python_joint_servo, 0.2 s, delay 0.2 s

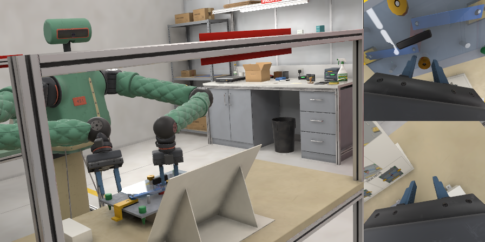R joints 71 69 -77 115 -131 82 80, 770 -466 184, 46 -28 -84, -52 -85 0, 43. L joints 79 13 -90 89 -101 87 -148, 759 -158 111, 0 0 -100, 70 72 0, 40. Torso joints 755. Base. Camera 1702 -1301 616, -59 78 -18, 80 59 -8
right.servo_j([1.238, 1.203, -1.348, 2.014, -2.290, 1.425, 1.405])
right.gripper.move(0.043)
left.servo_j([1.385, 0.220, -1.570, 1.553, -1.759, 1.518, -2.578])
left.gripper.move(0.040)
torso.move(0.755)
base.move(0.000, 0.000, 0.000)

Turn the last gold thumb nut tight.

right.servo_j([1.238, 1.203, -1.348, 2.013, -2.290, 1.425, 1.404])
left.servo_j([1.369, 0.217, -1.552, 1.550, -1.778, 1.537, -2.148])
